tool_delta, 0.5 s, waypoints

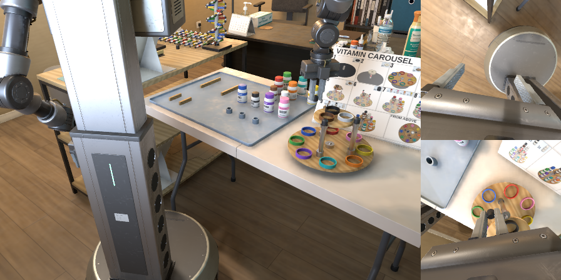R 338 480 1068, -1 100 0, 100 1 10, 17. L -507 789 1140, 4 100 8, 95 -2 -30, 110. Base. Camera 1373, -2 51 86, 100 3 0

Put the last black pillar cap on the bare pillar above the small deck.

R476533498499499490490 L500500500 B500500500
